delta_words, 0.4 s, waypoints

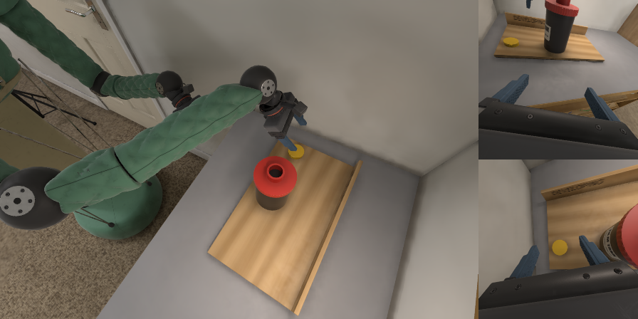R 135 558 383, 55 82 -12, -41 14 -90, 79. L -146 622 446, 59 43 -68, -76 0 -65, 110. Camera 719, -6 88 48, 100 6 0

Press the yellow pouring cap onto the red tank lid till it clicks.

R right 7 down 53 away 14 tipnear 6 ccw 15 tipright 7 close 3 L away 1 tipaway 0
